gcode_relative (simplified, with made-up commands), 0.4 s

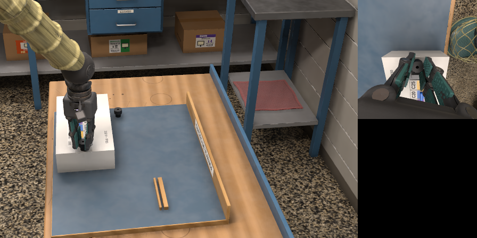R 640 -211 122, 0 1 -100, -82 57 0, 22. Camera 259 -1454 1050, 40 73 -55, 89 -46 4

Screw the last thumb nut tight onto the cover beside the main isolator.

G91 G1 X0.3 Y0.0 Z2.7 A0.0 B0.0 C0.0 S35.6
